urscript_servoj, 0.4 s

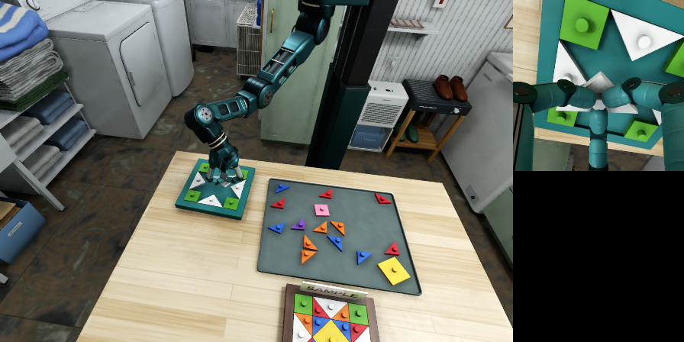R joints -46 60 45 42 -111 88, 417 448 76, 0 0 -100, 88 -48 0, 9, tips 0 -12 136, 11 6 136, -11 7 136. Torso joints 603. Base. Camera 378 1024 732, -8 -68 -73, -100 7 4
servoj([-0.8030, 1.0433, 0.7794, 0.7250, -1.9323, 1.5296])
rq_move(240)
set_thumb([0.000, -0.012, 0.136])
set_index([0.011, 0.006, 0.136])
set_middle([-0.011, 0.007, 0.136])
set_torso([0.603])
set_base([0.000, 0.000, 0.0000])

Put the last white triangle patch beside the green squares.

servoj([-0.8108, 1.0278, 0.8219, 0.7267, -1.9460, 1.5517])
rq_move(255)
set_thumb([0.000, 0.000, 0.127])
set_index([-0.006, -0.004, 0.120])
set_middle([0.006, -0.003, 0.121])
set_base([0.026, -0.001, -0.0466])
